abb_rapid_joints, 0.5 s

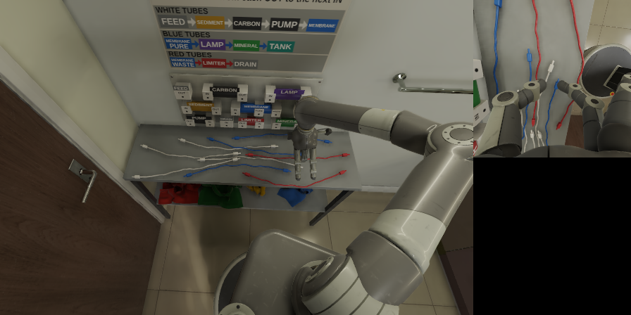R joints 29 79 64 100 114 -82 71, 597 113 916, 5 -14 -99, -93 -37 1, 20, tips 0 -23 176, 30 125 157, 0 20 178, -30 125 157. Torso joints 928. Base. Head 22 60. Camera 2 182 1781, 47 19 -86, 37 -93 0
MoveAbsJ [29.0,79.5,63.6,100.3,114.0,-81.7,71.3], vmax, fine, tool0;
g_MoveTo 20.0;
Set_thumb [0.0,-22.9,175.6];
Set_index [30.3,124.7,157.0];
Set_middle [0.0,20.3,177.9];
Set_ring [-30.3,124.7,157.0];
Set_torso [928.1];
Set_base [0.0,0.0,0.0];
Set_head [21.9,59.8];

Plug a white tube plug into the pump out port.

MoveAbsJ [29.6,86.2,61.6,92.9,114.2,-75.4,78.4], vmax, fine, tool0;
Set_thumb [0.0,-23.1,175.4];
Set_index [30.3,124.8,157.1];
Set_middle [0.0,20.9,178.0];
Set_ring [-30.3,124.8,157.2];
Set_torso [927.0];
